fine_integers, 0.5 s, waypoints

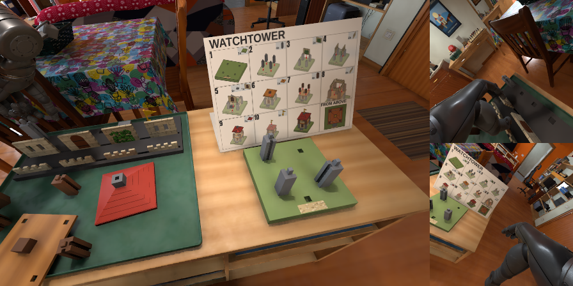R 429 -431 307, 0 0 -100, 98 22 0, 96, tips 15 -12 123, 21 106 124, 4 106 125, -13 107 122, -28 104 102. L 530 528 145, -1 0 -100, 8 -100 0, 39, tips 15 -20 124, 24 -74 125, 6 -74 125, -10 -40 66, -22 -40 59. Base. Camera 251 16 419, 65 16 -74, 17 -98 -6
42935,-43120,30675,-19614,-24537,-4,9600,1497,-1205,12306,2111,10565,12424,395,10632,12532,-1254,10668,12163,-2814,10436,10223,53040,52832,14511,31388,1213,-146,3890,1512,-2007,12398,2416,-7382,12508,625,-7413,12548,-980,-4001,6595,-2174,-3952,5949,0,0,0

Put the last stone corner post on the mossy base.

42926,-43082,30690,-19614,-24540,6,9600,1492,-1200,12307,2112,10562,12425,393,10631,12533,-1256,10666,12164,-2815,10434,10224,54498,65719,12776,31051,5462,-57,3883,1477,-1969,12400,2413,-7387,12506,622,-7418,12545,-984,-4014,6547,-2159,-3952,5960,-22,-1,1
